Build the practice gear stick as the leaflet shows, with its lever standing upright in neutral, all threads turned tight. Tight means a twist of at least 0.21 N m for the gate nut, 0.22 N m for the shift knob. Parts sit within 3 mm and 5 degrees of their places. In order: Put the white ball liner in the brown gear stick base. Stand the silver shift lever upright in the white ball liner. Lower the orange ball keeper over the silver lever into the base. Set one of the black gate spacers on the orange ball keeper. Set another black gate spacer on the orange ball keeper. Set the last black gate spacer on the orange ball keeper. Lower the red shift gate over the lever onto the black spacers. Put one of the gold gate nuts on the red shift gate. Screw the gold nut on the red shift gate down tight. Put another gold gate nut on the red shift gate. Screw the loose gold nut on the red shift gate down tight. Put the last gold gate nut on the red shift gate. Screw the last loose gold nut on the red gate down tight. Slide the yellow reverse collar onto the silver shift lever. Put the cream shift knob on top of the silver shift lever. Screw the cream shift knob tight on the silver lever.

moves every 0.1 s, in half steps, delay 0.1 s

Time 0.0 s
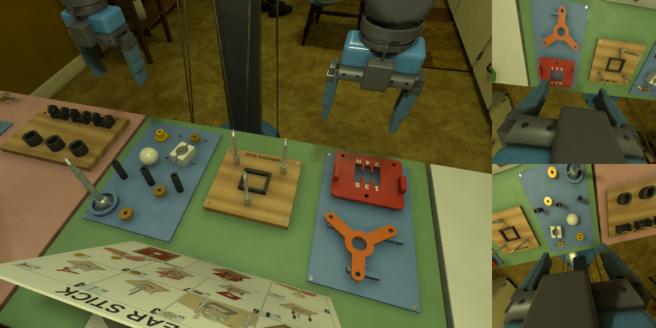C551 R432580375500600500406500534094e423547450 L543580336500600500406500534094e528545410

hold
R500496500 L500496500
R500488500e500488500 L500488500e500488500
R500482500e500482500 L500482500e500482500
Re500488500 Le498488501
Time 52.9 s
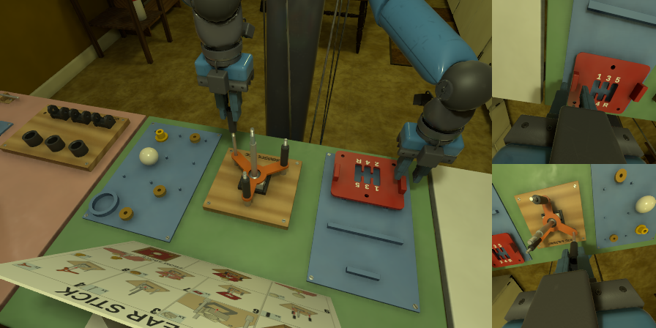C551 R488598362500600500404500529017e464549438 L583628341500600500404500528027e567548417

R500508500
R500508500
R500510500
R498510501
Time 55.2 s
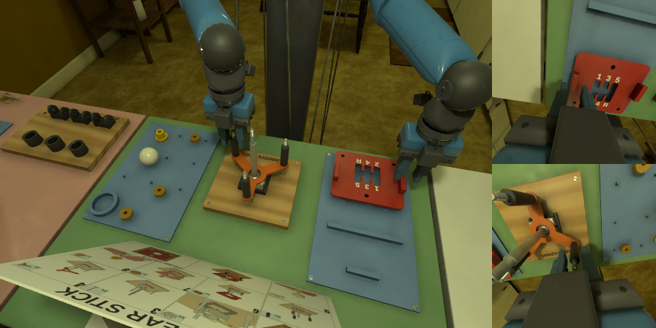C551 R488618362500600500404500529030e465549437 L583628341500600500404500528027e567548417

L500530503501500502500
L500532503
L500524500500500500474
L500516500
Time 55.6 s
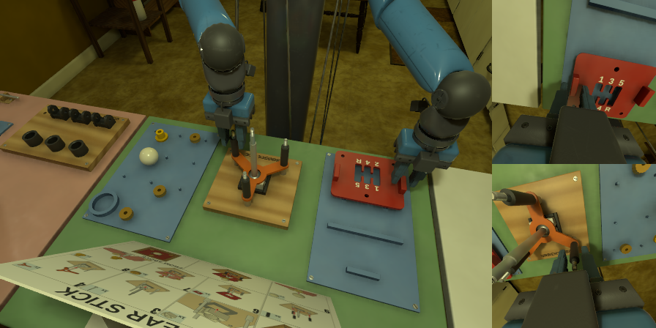C551 R488618362500600500404500529030e465549437 L583633341500600500404500528027e567549415

L500508500
hold
hold
hold
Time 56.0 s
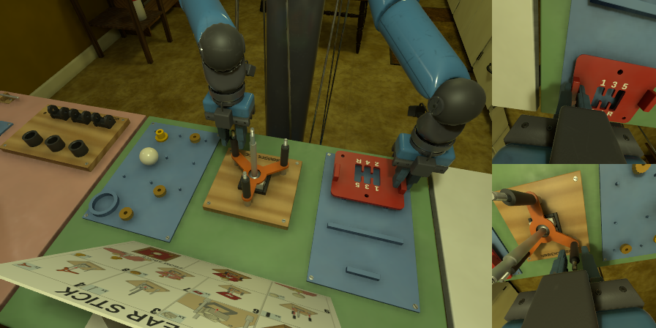C551 R488618362500600500404500529030e465549437 L583636341500600500404500528012e567549414

hold
hold
R500484500 L497482500
R498466501 L493462500
R495450506498494501500 L486440501
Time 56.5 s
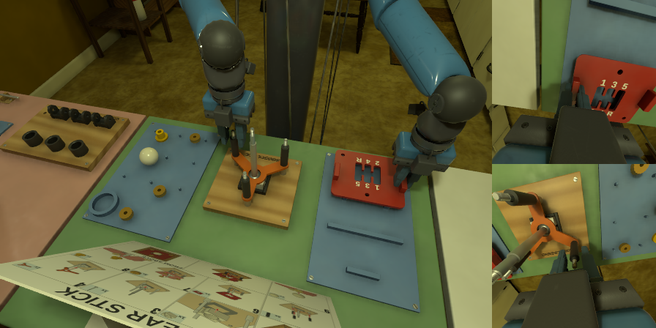C551 R488616361500600500404500529030e464550438 L582633341501600500404501528012e567549415

R488440511498486501500 L478420501
R478438521500472500500 L467402499
R467448529502458499500 L456392500
R455472537500442500500 L444390498
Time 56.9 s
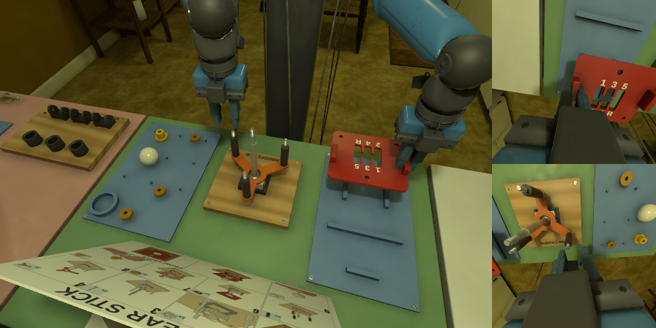C551 R483602366501600499400501509030e463549443 L575612341501600500404501528012e568548421

R449500542501426502514 L434396498
R447530543501414502500 L426408497
R447552543501408502500 L418420495
R449564542498404501500 L408438495
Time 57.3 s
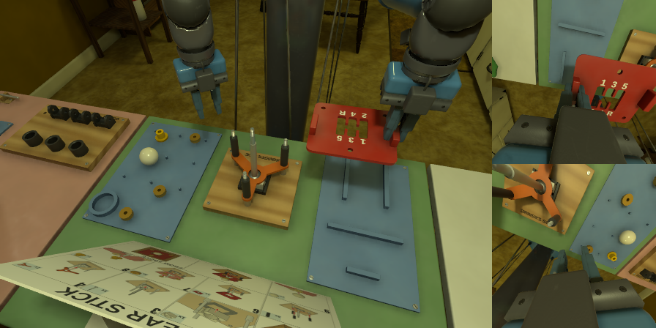C551 R473606374500600500410500456030e463547452 L562593341501600500404501528012e572548420

R452570540498404501500 L398452495
R457574536500410503500 L388466495
R460574534500416503500 L380480495
R467564529500430500500 L388490495
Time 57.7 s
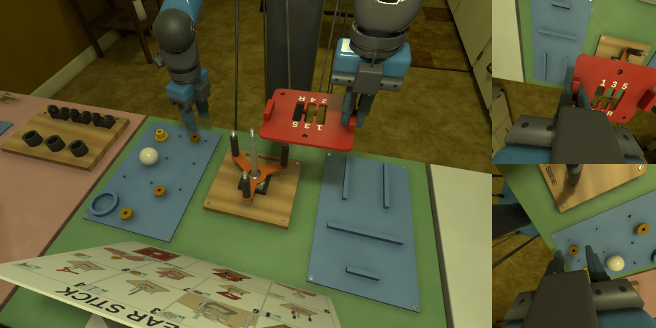C551 R463621382500600500459500409044e467545460 L539584340501600500404501528012e573549410

R474550522500446500500 L400496495
R482536513500462503500 L420500496
R491524509500478503500 L440506496
R496512505500490500500 L463520497
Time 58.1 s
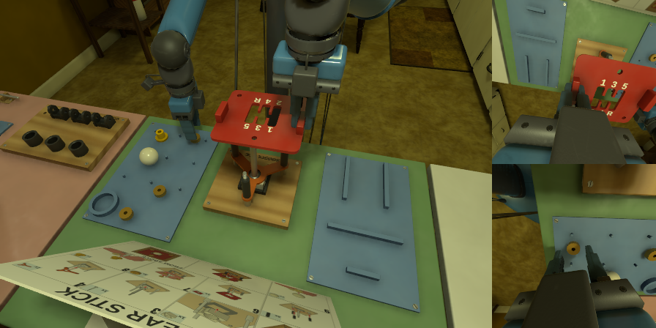C551 R458632386500600500495500400044e471545460 L519584339501600500404501528012e567550399

L482536498
L493548500
L496554501
L497554500
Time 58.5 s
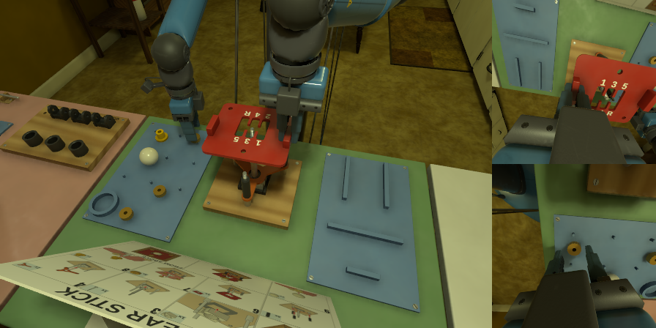C551 R458633387500600500498500400044e472545460 L516593339501600500404501528012e566550398

R500500500 L500548500
L501532502
L498516501
L498504501
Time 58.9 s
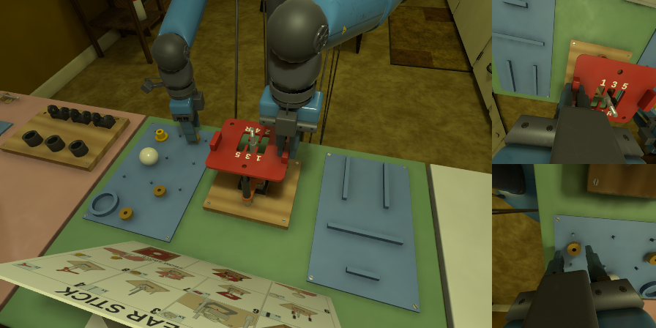C551 R458633387500600500498500400044e472545460 L516603339501600500404501528012e567550399

hold
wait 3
L500500500
L500504500501500504500
L501506502
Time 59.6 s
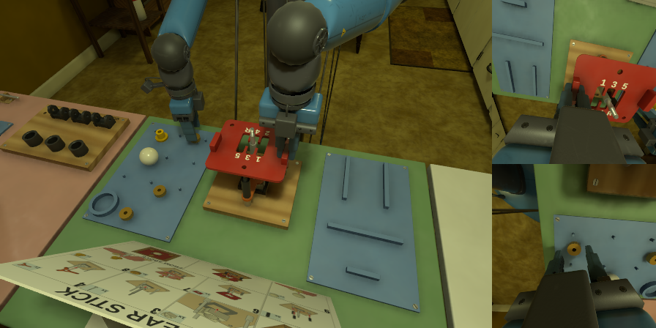C551 R458633387500600500498500400044e471545460 L515603339501600500404501528012e567550399

L501508502
L500508500502502503500
L500506500
L500506500500500503500
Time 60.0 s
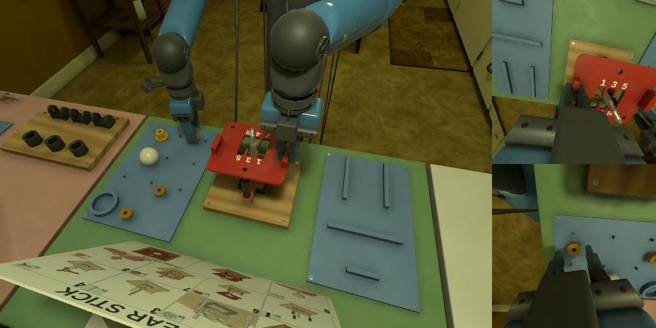C551 R458633387500600500498500400044e471545460 L516606339499600501404499529012e568550400

L500508500
L500508500
L500506500
L498506501
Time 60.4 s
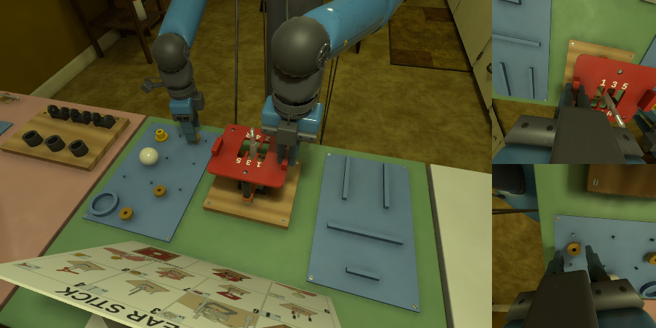C551 R458633387500600500498500400044e471545460 L516608339498600501404498529012e568550400

L498506501
L500506500
L500506500
L500506500
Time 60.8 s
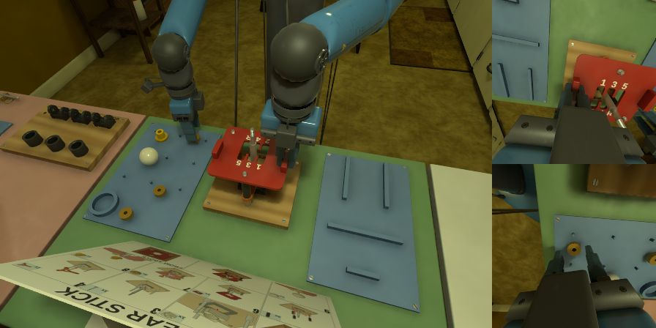C551 R458633387500600500498500400044e471545460 L516610339499600501404498529012e568550400

L500498500
hold
hold
hold
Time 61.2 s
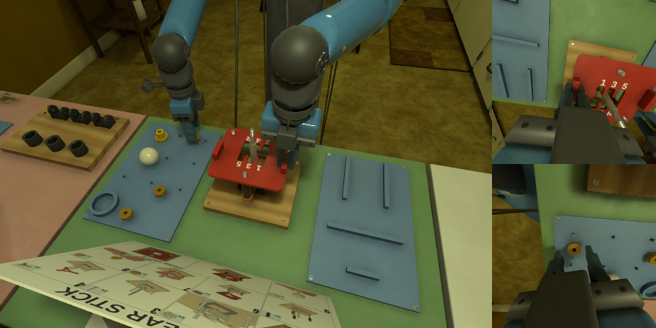C551 R458633387500600500498500400044e471545460 L516610339498600501404498529012e568550400

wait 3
L498496501
L498494501500498500500
L498496501
L498502501
L498506501
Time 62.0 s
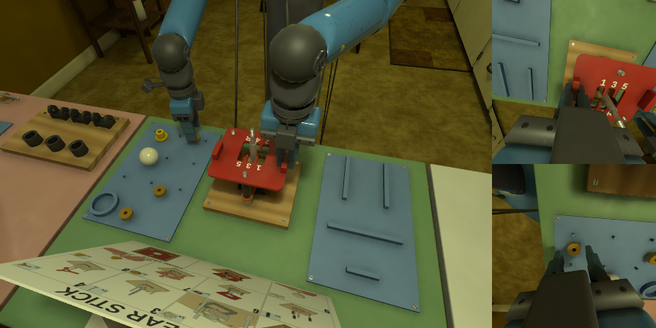C551 R458633387500600500498500400044e471545460 L515610339499600500404499528012e568550400

L500506500
L500504500
hold
hold
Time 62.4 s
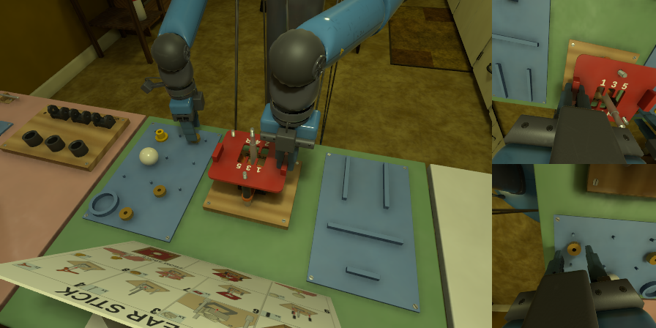C551 R458633387500600500498500400044e471545460 L515612339499600500404499528012e568550399

L501500502500500500512
hold
hold
hold
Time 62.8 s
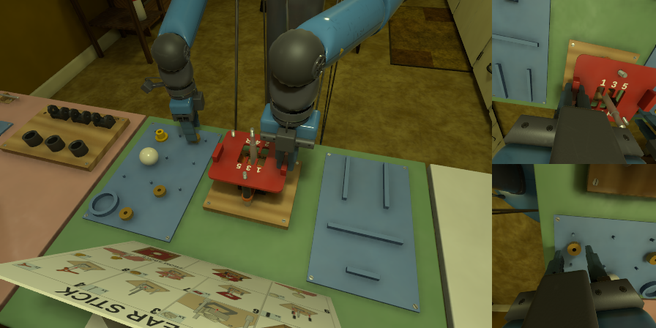C551 R458633387500600500498500400044e471545460 L515612339499600500404499528014e568550400

hold
hold
R500514500
R500528500
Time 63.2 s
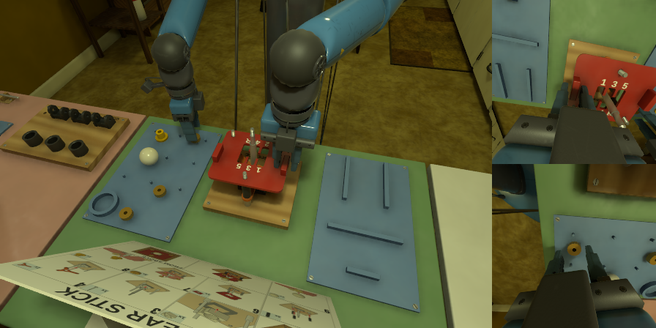C551 R458633387500600500498500400044e471545460 L516612339499600500404499528024e568550400

R500528500
R500522500500500500476
R500514500
R500506500
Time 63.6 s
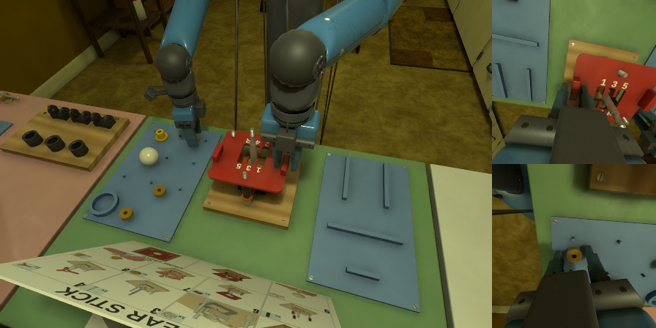C551 R458639387500600500498500400044e471546458 L515612339499600500404499528024e568550400

R500502500
hold
hold
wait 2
R502484499 L500482500
